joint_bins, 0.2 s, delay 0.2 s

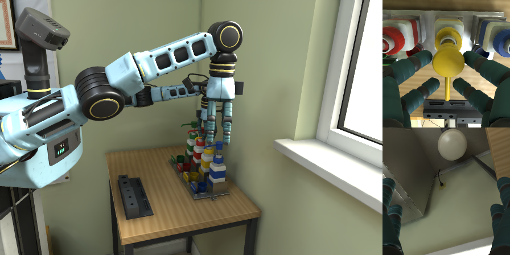R joints 123 -6 -132 16 -39 111 109, 577 -114 421, 0 0 -100, 0 100 0, 112, tips 19 -66 131, 19 66 131, -19 66 131, -19 -66 131. L joints 85 56 -71 71 -99 103 -51, 545 408 218, 0 2 -100, 42 -91 -2, 33, tips 18 26 130, 19 -23 130, -19 -16 128, -19 16 128. Torso joints 692. Base. Camera 553 -787 642, -6 95 -31, 100 7 4

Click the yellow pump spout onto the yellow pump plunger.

128 128 128 128 128 128 128 255 128 128 128 128 128 128 128 128 128 128 128 128 133 126 130 124 129 134 126 90 128 128 128 128 128 128 128 127 128 128 129 128 128 128 128 128
